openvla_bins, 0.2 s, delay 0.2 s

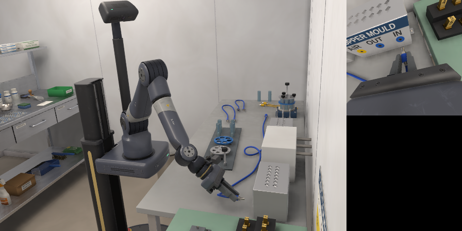R 217 284 1116, 77 64 -8, -36 32 -88, 16. Base. Camera 692, -9 -95 -31

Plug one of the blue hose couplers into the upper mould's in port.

128 128 128 128 128 128 0 128 128 128
